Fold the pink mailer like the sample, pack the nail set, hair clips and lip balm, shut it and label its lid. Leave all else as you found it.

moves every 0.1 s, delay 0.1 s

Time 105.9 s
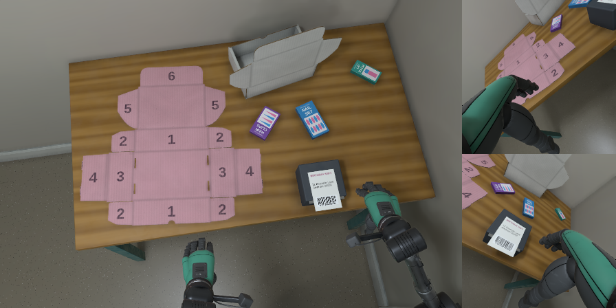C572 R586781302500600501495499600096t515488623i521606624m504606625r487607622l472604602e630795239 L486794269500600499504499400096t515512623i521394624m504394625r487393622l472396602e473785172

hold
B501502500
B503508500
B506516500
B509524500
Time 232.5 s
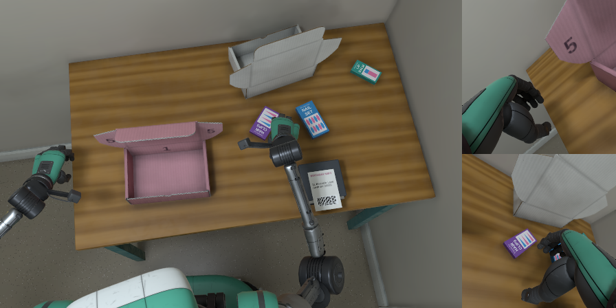C572 R533798359496600502518499598078t515500625i521593626m504593626r488594622l472595607e557791265 L388799337501599517496517402035t515478625i521428625m504428626r487428622l473426609e336748235

R522501519501519500500
R522501519501520500500
R521501520500520500500
R521501520500519500500
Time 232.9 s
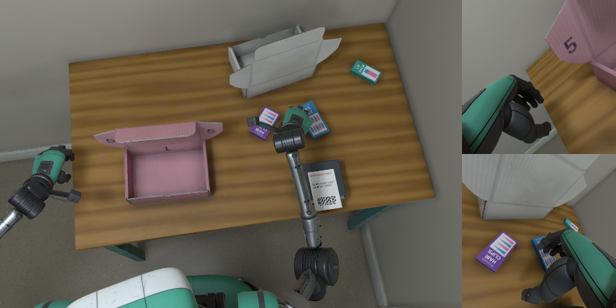C572 R544799369495600504548499588078t515500625i521593626m504593626r488594622l472595607e553789272 L388799337501599517496517402035t515478625i521428625m504428626r487428622l473426609e336748235

R521500519501519501500
R521500519501519501500
R521501519501519500500
R521501519501519500500
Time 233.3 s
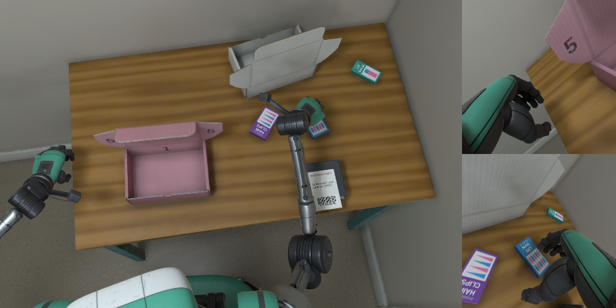C572 R552799376495600505568500573078t515500625i521593626m504593626r488594622l472595607e550785278 L388799337501599517496517402035t515478625i521428625m504428626r487428622l473426609e336748235

R522500519501519500500
R521502519501519500500
R517512515501515500500
R512521510500511500500
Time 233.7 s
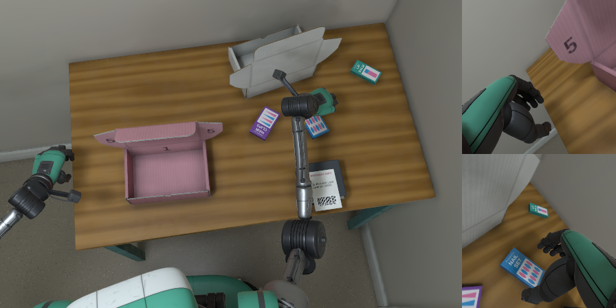C572 R562800385495600507587500548078t515500625i521593626m504593626r488594622l472595607e544777288 L388799337501599517496517402035t515478625i521428625m504428626r487428622l473426609e336748235

R506516505500506500500
R502505502
hold
hold
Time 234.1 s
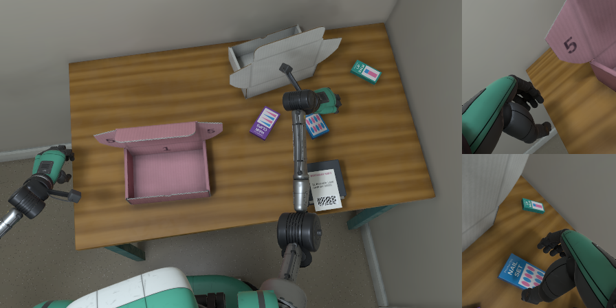C572 R564806387496600508591501542078t515500625i521593626m504593626r488594622l472595607e543776289 L388799337501599517496517402035t515478625i521428625m504428626r487428622l473426609e336748235

hold
hold
R500499499
R500498498 L500499498
R500498497
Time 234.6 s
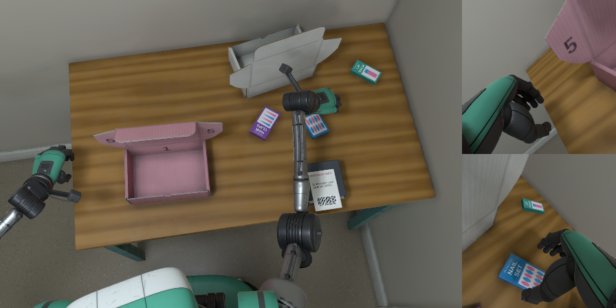C572 R564805387496600508591500542078t515500625i521593626m504593626r488594622l472595607e543776288 L388799337501599517496517402035t515478625i521428625m504428626r487428622l473426609e336748235

R500498498
hold
hold
hold
R500520500
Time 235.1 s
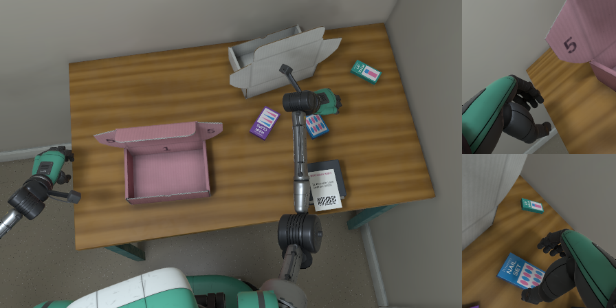C572 R564805386496600508591501542078t515500625i521593626m504593626r488594622l472595607e543776288 L388799337501599517496517402035t515478625i521428625m504428626r487428622l473426609e336748235

R501538500501500500500
R501540500
R501529500
R500521500
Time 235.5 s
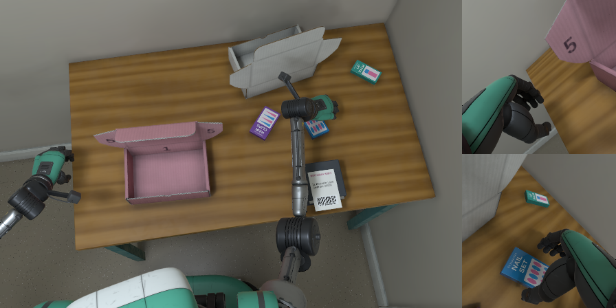C572 R564817387496600508591500542078t515500625i521593626m504593626r488594622l472595607e542780287 L388799337501599517496517402035t515478625i521428625m504428626r487428622l473426609e336748235

R500516499
R499509500
hold
hold
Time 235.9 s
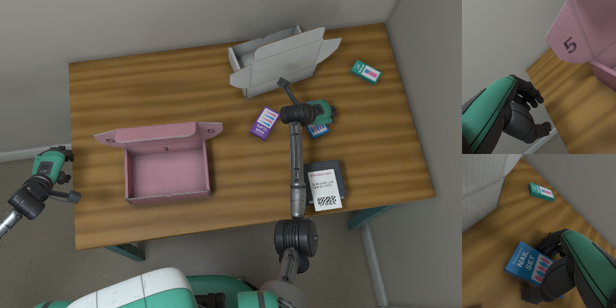C572 R564823387496600509591500542078t515500625i521593626m504593625r488594622l472595607e541781286 L388799337501599517496517402035t515478625i521428625m504428626r487428622l473426609e336748235

R500502500 L500500500
Rt500502500i500498500m500497500r499498500l500498501
Rt500504500i500496500m500495500r499496500l500496502
Rt500504500l500496502
Rt500504500i500496500m500495501r500496500l500496501
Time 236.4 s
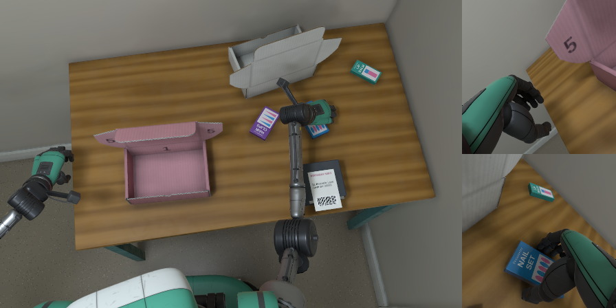C572 R564824387497600509591499542075t515502625i521592626m504593625r487592622l472593608e541781286 L387799337501599517496517402035t515478625i521428625m504428626r487428622l473426609e336748235

Rt500504500i500496500m500495501r500496500l500494501
Rt500504500i500496500r500496500l500496500
Rt500504500i500496500m500495500r500495500l500500499
Rt500504500i500496500m500495500r500495500l499502498
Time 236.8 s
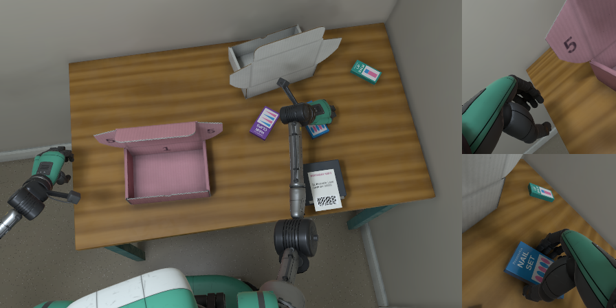C572 R564823387497600509591499542066t515507625i521586626m504590625r487586622l473583611e541781286 L387799337501599517496517402035t515478625i521428625m504428626r487428622l473426609e336748235

Rt500504500i500496500m500495500r500495500l499503498
Rt500504500i500496500m500495500r500495500
Rt500504500i500495500m500495500r500495500l500497499
Rt500499500m500495500r500500499l500495500
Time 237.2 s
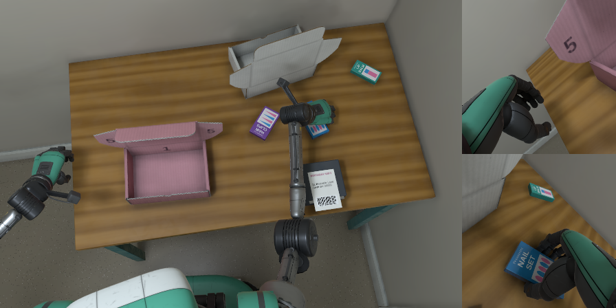C572 R564823387497600509591499542060t515510625i521582626m504588625r487581622l472585609e541781286 L387799337501599517496517402035t515478625i521428625m504428626r487428622l473426609e336748235

Ri500501500m500495500l500494500
Ri500501500l500494500
Rm500495501l500494500
Rl500494500
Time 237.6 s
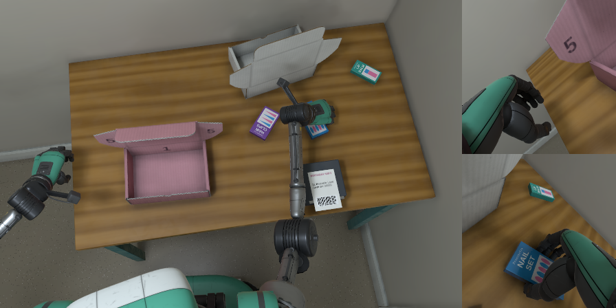C572 R564824387497600509591499542059t515509625i521581626m504585625r487581621l473578609e541781286 L387799337501599517496517402035t515478625i521428625m504428626r487428622l473426609e336748235

Rm500495500l500500501
Rm500495500l500501500
Rm500495500l500502500
Rm500495500
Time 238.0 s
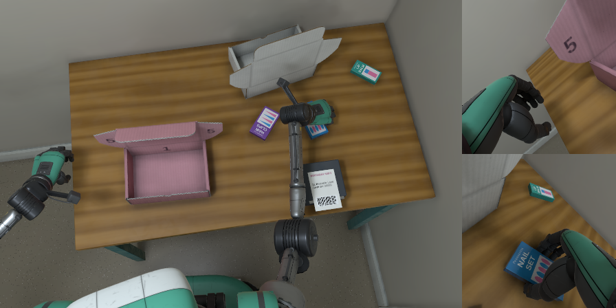C572 R564823387497600509591499542057t515509625i521581626m504580625r487581621l472577609e541781286 L388799337501599517496517402035t515478625i521428625m504428626r487428622l473426609e336748235

Rl500501500
Rt500502500i500499500m500499500
Rt500507500i500497500r500499501
Rt500512499i500495499m500498499
R500500499t500512499i500494499
R500489499t500512499i500493499m500495500r500498500
R500475500i500492500m500494500l500499500
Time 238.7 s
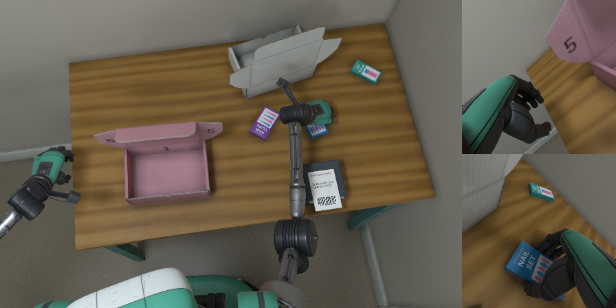C572 R564823387496600508591500542053t515512624i521580625m504580625r487581622l472577609e541781286 L387799337501599517496517402035t515478625i521428625m504428626r487428622l473426609e336748235

R500460501
R499452499500499500500
R495455496500497500500e508491502
R490464492499494500500
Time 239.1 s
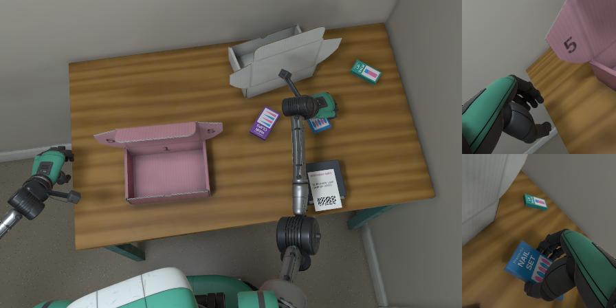C572 R564806386496600509590500543053t515512624i521580626m504579625r487580622l472577609e544777287 L387799337501599517496517402035t515478625i521428625m504428626r487428622l473426609e336748235

R480480485499489500500
R471494479500484500500
R467500475500482500500
R466500474500481501500
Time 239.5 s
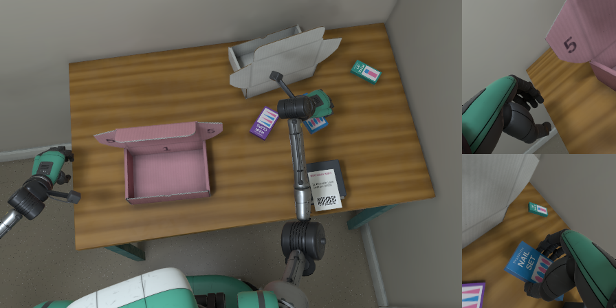C572 R554799379495600508581499558053t515511624i521580626m504579625r487580622l472577609e547784280 L388799337501599517496517402035t515478625i521428625m504428626r487428622l473426609e336748235

R466500475499481501500
R466501475499481501500
R466501475499481501500
R467501475500482501500
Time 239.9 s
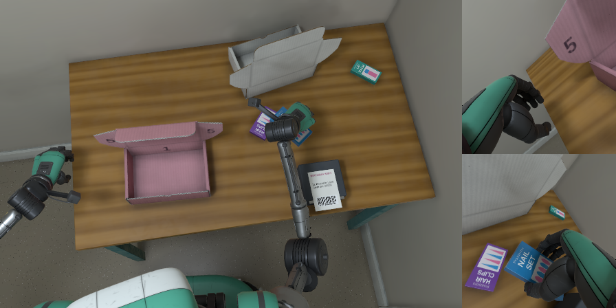C572 R542799370494600506565499576053t515511624i521580626m504579625r487580622l472577609e548790274 L388799337501599517496517402035t515478625i521428625m504428626r487428622l473426609e336748235

R467500475500482501500
R466500475499481501500
R466500476499481500500e505506488
R466501476499481500500
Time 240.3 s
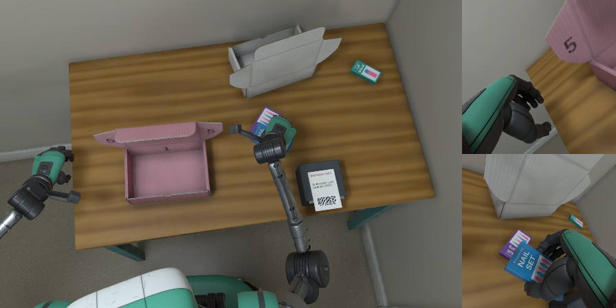C572 R527799359492600504542500591053t515511624i521580626m504579625r487580622l472577609e550794267 L388799337501599517496517402035t515478625i521428625m504428626r487428622l473426609e336748235

R466500475500481501500
R466500475500482501500
R467500475499482501500
R466500476499482501500
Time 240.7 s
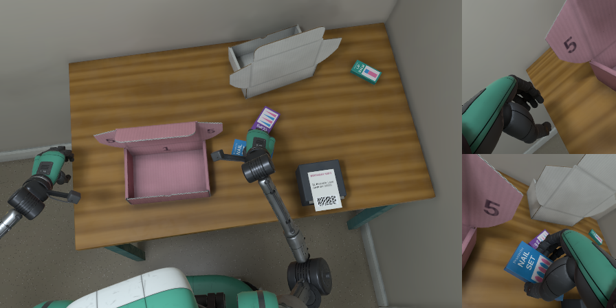C572 R511799348492600502513499599053t515511624i521580626m504579625r487580622l472577609e551797261 L388799337501599517496517402035t515478625i521428625m504428626r487428622l473426609e336748235

R464500479500484501500
R460500482500487500500
R455500488500493500500
R450501493
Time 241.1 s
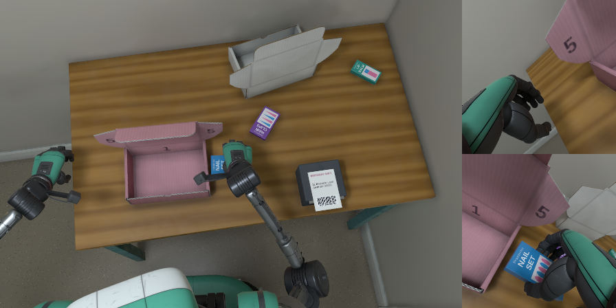C572 R494800339491600499491500600053t515511624i521580626m504579625r487580622l472577609e546799262 L388799337501599517496517402035t515478625i521428625m504428626r487428622l473426609e336748235

R447502496
R447501496
R447501496
R448503496e473494517
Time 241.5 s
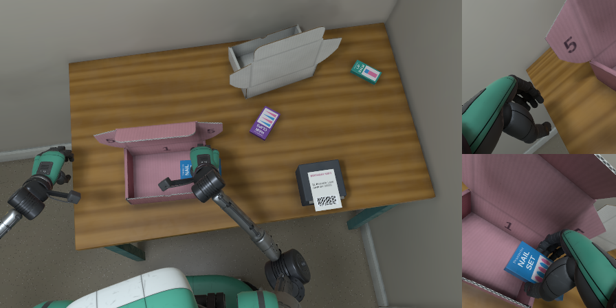C572 R475800338491600499491500600053t515511624i521580626m504579625r487580622l472577609e535800267 L387799337501599517496517402035t515478625i521428625m504428626r487428622l473426609e336748235

R453515499e484491516
R462525503e493491514
R478520503e498495508
hold
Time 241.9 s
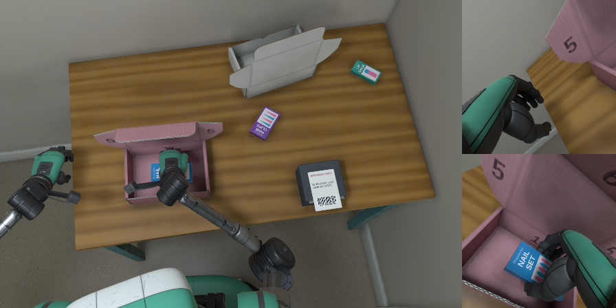C572 R453807338492600499491500600053t515511624i521580626m504579625r487580622l472577609e527797275 L387799337501599517496517402035t515478625i521428625m504428626r487428622l473426609e336748235

hold
hold
hold
hold
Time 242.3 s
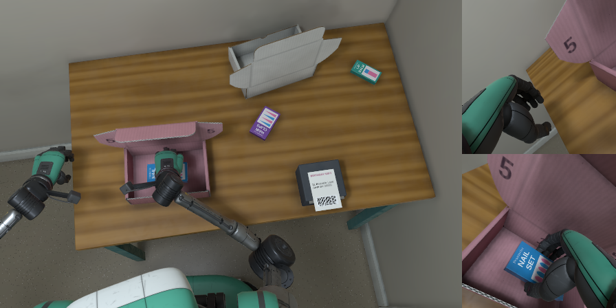C572 R453808338491600499491500600053t515511624i521580626m504579625r487580622l472577609e527797275 L388799337501599517496517402035t515478625i521428625m504428626r487428622l473426609e336748235

R499517502
R498533504
R498533503
R499522502
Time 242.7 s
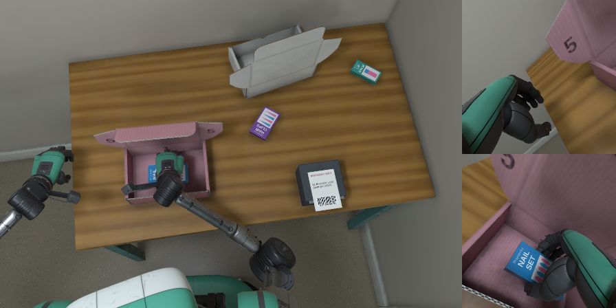C572 R452815339491600499491500600053t515511624i521580626m504579625r487580622l472577609e528798273 L387799337501599517496517402035t515478625i521428625m504428626r487428622l473426609e336748235

R500514501
R500509500
R500505499
hold
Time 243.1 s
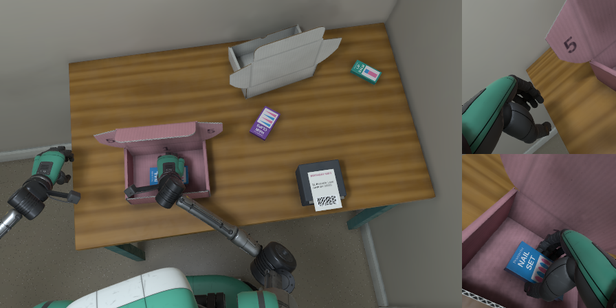C572 R452823339491600499491500600053t515511624i521580626m504579625r487580622l472577609e528800270 L388799337501599517496517402035t515478625i521428625m504428626r487428622l473426609e336748235

hold
R500500500t500506500i500497500m500497500
Rt500499500i500499500m500499500r500499500
Ri500501500m500501500r500501500l500501500
Rt500499500i500502500m500502500r500502500l500502500
Rt500499500i500503500m500503500r500504500l500503500
Rt500498500i500503500m500504500r500504500l500504500
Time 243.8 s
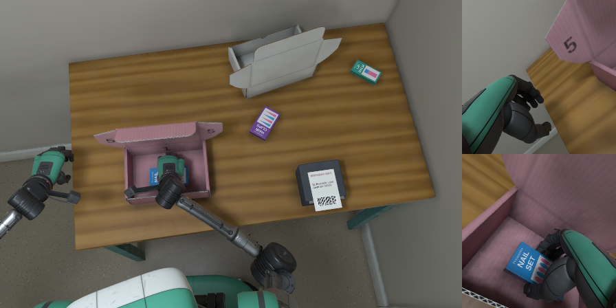C572 R452823339491600499491500600057t515509625i521582626m504581625r487581622l472578609e528800270 L388799337501599517496517402035t515478625i521428625m504428626r487428622l473426609e336748235

Rt500493500i500509500m500511500r500509500l500512500
Rt500494500m500513500r500508500l500512499
Rt500496500m500512500
Rl500503499
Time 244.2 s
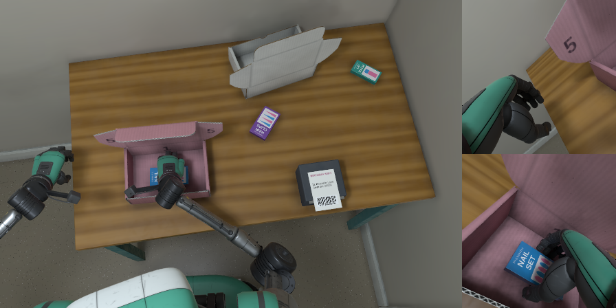C572 R452823339491600499491500600072t515503625i521590626m504591625r487590622l472590609e528800270 L388799337501599517496517402035t515478625i521428625m504428626r487428622l473426609e336748235

hold
R500499500t500501500
Rm500499500
Rm500498500
R500493499m500496500
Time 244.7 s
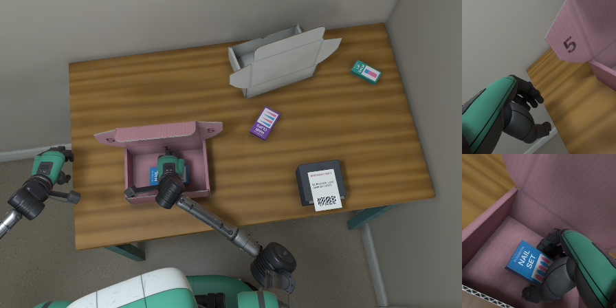C572 R452823339491600499491500600075t515503625i521590626m504595625r487591622l472593608e528800270 L388799337501599517496517402035t515478625i521428625m504428626r487428622l473426609e336748235

R500483499m500496500
R502473498
R506466497e502492511
R509461497
